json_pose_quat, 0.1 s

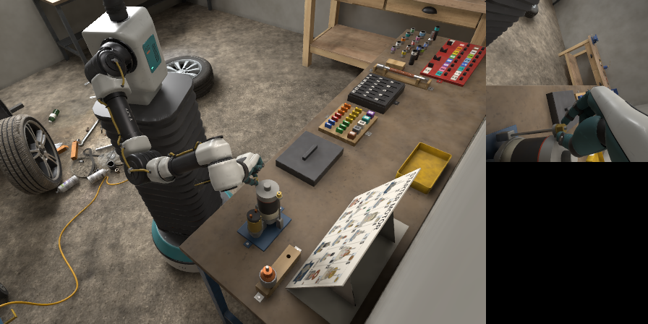R 505 -316 201, 35 21 -91, -24 96 13, 3, tips 14 34 124, 16 60 126, 7 45 63, -10 42 56, -22 41 51. Base. Camera 705 -924 970, -24 64 -73, 96 26 -10
{"arm": {"position": [0.505, -0.316, 0.201], "rotation": [0.192, -0.108, 0.972, 0.087], "gripper": 0.003, "thumb": [0.014, 0.034, 0.124], "index": [0.016, 0.060, 0.126], "middle": [0.007, 0.045, 0.063], "ring": [-0.010, 0.042, 0.056], "little": [-0.022, 0.041, 0.051]}, "base": [0.000, 0.000, 0.000]}

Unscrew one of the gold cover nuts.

{"arm": {"position": [0.505, -0.315, 0.201], "rotation": [0.126, 0.112, 0.985, 0.050], "gripper": 0.010, "thumb": [0.015, 0.029, 0.124], "index": [0.016, 0.065, 0.126], "ring": [-0.010, 0.042, 0.057], "little": [-0.022, 0.041, 0.052]}}
